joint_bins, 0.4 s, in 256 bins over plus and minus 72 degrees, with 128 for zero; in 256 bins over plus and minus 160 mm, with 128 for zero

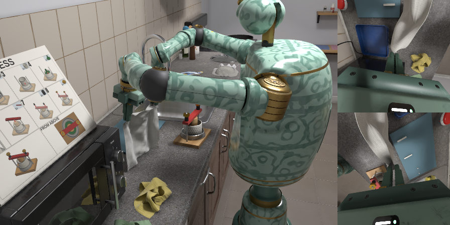R joints 109 30 -102 104 122 -100 33, 470 -120 230, 17 -6 -98, 93 -32 18, 8. L joints 106 19 -99 84 123 -95 -15, 530 63 234, 17 -5 -98, -93 31 -18, 2. Torso joints 428. Base. Camera 128 1126 726, 20 -90 -39, -98 -21 -4

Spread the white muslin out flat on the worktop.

127 129 129 123 124 127 123 11 127 125 129 119 124 132 122 0 130 128 128 128
